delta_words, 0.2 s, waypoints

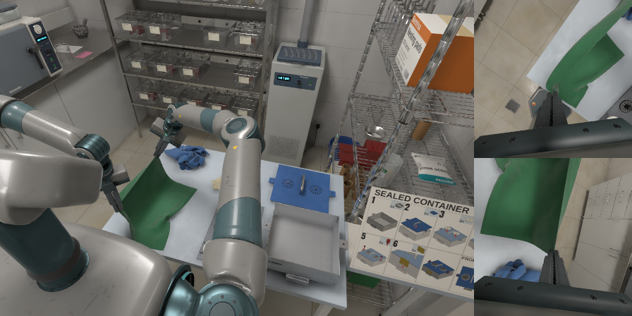R -319 748 840, -49 87 12, -84 -50 22, 2. L -394 749 561, -1 100 0, 86 0 50, 3. Base. Camera 912, 1 68 74, 100 -2 0

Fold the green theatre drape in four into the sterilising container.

R left 11 away 5 tipaway 1 tipleft 1 open 1 L left 11 away 5 tipaway 0 open 1 B500500500
